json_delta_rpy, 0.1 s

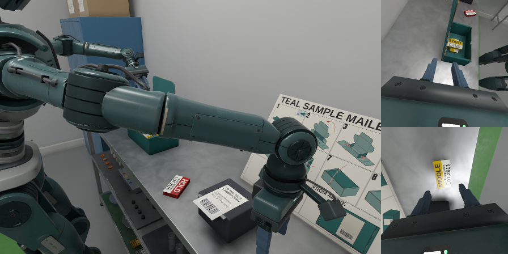R 391 -691 96, -1 0 -100, -97 -22 1, 68. L 522 192 189, 2 -74 -67, -100 -3 0, 36. Base. Camera 78 -884 474, 51 76 -40, 83 -56 -1

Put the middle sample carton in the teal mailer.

{"right": {"position": {"x": 0.0, "y": -4.0, "z": -7.3}, "rotation": {"roll": -0.1, "pitch": -0.1, "yaw": -2.0}}}
